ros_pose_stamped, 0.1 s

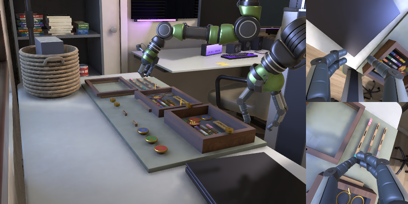R 274 -619 844, -20 -49 -85, -96 -6 26, 1, tips 0 -9 145, 12 7 145, -12 12 147. L 564 66 889, -1 0 -100, 8 -100 0, 47, tips 0 32 145, 12 -32 147, -12 -32 147. Base. Camera 1313 333 1196, -72 -61 -33, -66 75 2
right_pose: {position: {x: 0.2736, y: -0.6190, z: 0.8439}, orientation: {x: 0.721, y: -0.636, z: 0.088, w: 0.260}}
right_gripper: {position: 0.0007}
right_thumb: {thumb_x: 0.0000, thumb_y: -0.0086, thumb_z: 0.1454}
right_index: {index_x: 0.0115, index_y: 0.0066, index_z: 0.1453}
right_middle: {middle_x: -0.0115, middle_y: 0.0117, middle_z: 0.1468}
left_pose: {position: {x: 0.5639, y: 0.0658, z: 0.8889}, orientation: {x: -0.999, y: -0.042, z: 0.003, w: 0.001}}
left_gripper: {position: 0.0467}
left_thumb: {thumb_x: 0.0000, thumb_y: 0.0323, thumb_z: 0.1451}
left_index: {index_x: 0.0115, index_y: -0.0315, index_z: 0.1466}
left_middle: {middle_x: -0.0115, middle_y: -0.0315, middle_z: 0.1466}
base: {forward: 0.0000, left: 0.0000, turn_left: 0.000}

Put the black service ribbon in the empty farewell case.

right_pose: {position: {x: 0.3028, y: -0.5536, z: 0.8437}, orientation: {x: 0.724, y: -0.646, z: 0.082, w: 0.227}}
right_gripper: {position: 0.0000}
right_thumb: {thumb_x: 0.0000, thumb_y: -0.0062, thumb_z: 0.1443}
right_index: {index_x: 0.0115, index_y: 0.0055, index_z: 0.1453}
right_middle: {middle_x: -0.0115, middle_y: 0.0072, middle_z: 0.1454}
left_pose: {position: {x: 0.5638, y: 0.0657, z: 0.8890}, orientation: {x: -0.999, y: -0.042, z: 0.003, w: 0.000}}
left_gripper: {position: 0.0470}
left_thumb: {thumb_x: 0.0000, thumb_y: 0.0326, thumb_z: 0.1452}
left_index: {index_x: 0.0115, index_y: -0.0316, index_z: 0.1473}
left_middle: {middle_x: -0.0115, middle_y: -0.0316, middle_z: 0.1473}
base: {forward: 0.0000, left: -0.0001, turn_left: 0.000}
